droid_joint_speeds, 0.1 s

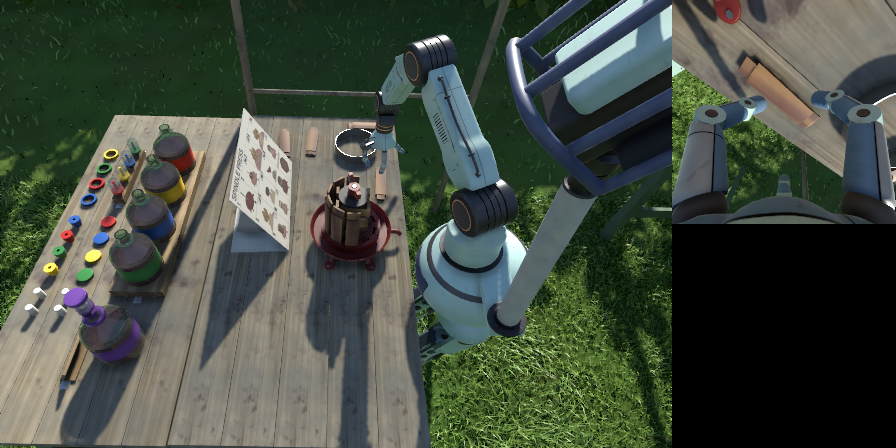R joints 67 48 98 14 40 2, 181 -454 93, 0 14 -99, 16 -98 -14, 109, tips 0 -31 146, 37 22 147, -98 57 127. Torso joints 300. Base. Camera 337 651 1165, 0 -61 -79, -100 -3 3

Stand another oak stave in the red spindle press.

[0.14, 0.25, -0.06, 0.19, -0.50, -1.98, 0.24, 0.000, 0.000, 0.000, 0.000, 0.000, 0.000, 0.000, 0.000, 0.000, 0.000, 0.000, 0.000, 0.00]
